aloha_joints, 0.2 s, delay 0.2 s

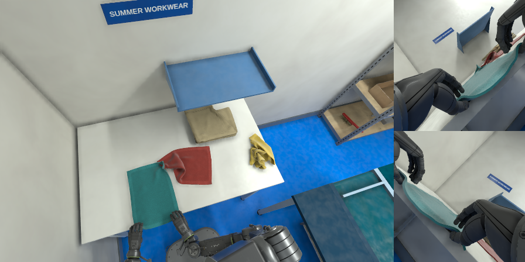R joints 1 11 -78 76 -88 -65 113, 333 47 20, 69 11 -71, 70 12 70, 15, tips 13 23 104, 18 51 106, 3 51 105, -11 52 102, -23 54 92. L joints -28 14 2 85 -38 36 44, 359 216 21, 64 -30 -71, -64 30 -71, 16, tips 13 -23 104, 17 -53 105, 4 -51 105, -10 -52 102, -24 -52 92. Torso joints 871. Base. Camera 213 36 1214, 40 -25 -88, -43 -90 6
[-0.485, 0.252, 0.031, 1.491, -0.665, 0.621, 0.767, 0.20, 0.013, -0.023, 0.104, 0.017, -0.053, 0.105, 0.004, -0.051, 0.105, -0.010, -0.052, 0.102, -0.024, -0.052, 0.092, 0.020, 0.198, -1.354, 1.333, -1.532, -1.141, 1.972, 0.19, 0.013, 0.023, 0.104, 0.018, 0.051, 0.106, 0.003, 0.051, 0.105, -0.011, 0.052, 0.102, -0.023, 0.054, 0.092, 0.871, 0.000, 0.000, 0.000]

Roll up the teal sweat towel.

[-0.473, 0.253, 0.024, 1.488, -0.667, 0.613, 0.772, 0.03, 0.013, -0.030, 0.104, 0.017, -0.046, 0.105, 0.004, -0.043, 0.105, -0.010, -0.043, 0.102, -0.024, -0.043, 0.092, 0.026, 0.201, -1.349, 1.338, -1.527, -1.134, 1.969, 0.00, 0.013, 0.030, 0.104, 0.018, 0.040, 0.105, 0.003, 0.043, 0.105, -0.011, 0.042, 0.102, -0.023, 0.045, 0.092, 0.871, 0.000, 0.000, 0.000]
